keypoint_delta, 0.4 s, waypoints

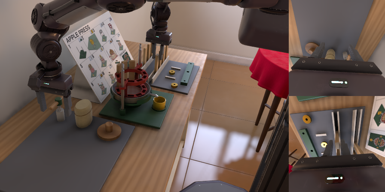R 89 548 1187, 0 100 -1, -94 0 34, 24. L -250 510 684, 0 100 0, -97 0 24, 74. Base. Camera 663, 3 55 84, 100 -5 0

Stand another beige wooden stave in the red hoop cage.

R500498500484500506513500495 L500500500 B500500500
